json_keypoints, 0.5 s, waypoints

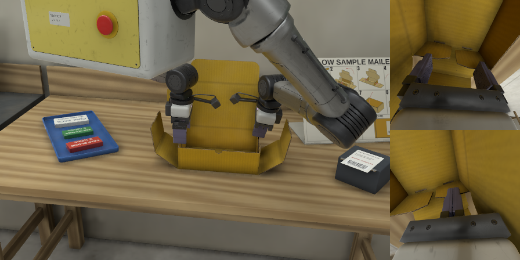R 469 -185 86, 19 24 -95, 91 32 26, 0. L 337 17 95, 7 3 -100, -93 -36 -7, 88. Base. Camera -663 -528 608, 82 41 -41, 46 -89 2
{"right": {"points": [446.1, -214.3, 200.3, 459.9, -188.4, 83.6, 478.1, -182.1, 88.8]}, "left": {"points": [328.7, 14.2, 214.4, 287.0, -1.9, 90.7, 387.1, 36.9, 98.7]}, "base": [0.0, 0.0, 0.000]}

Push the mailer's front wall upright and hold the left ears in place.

{"right": {"points": [445.6, -213.3, 193.7, 456.4, -188.6, 76.0, 479.2, -180.7, 82.5]}, "left": {"points": [346.3, 21.8, 201.3, 302.0, 4.3, 81.3, 390.8, 38.9, 81.3]}, "base": [0.1, -0.1, 0.000]}
